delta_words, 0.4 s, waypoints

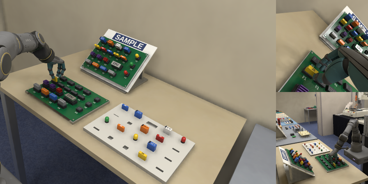R -292 537 931, -5 100 4, 63 0 78, 15, tips 12 25 105, 19 52 107, 6 52 106. Base. Camera 581, 7 52 85, 99 -14 0

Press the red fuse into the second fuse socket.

R right 130 up 16 near 86 tipnear 1 ccw 1 tipright 1 open 15t501493500i501509499m499507500 B500500500
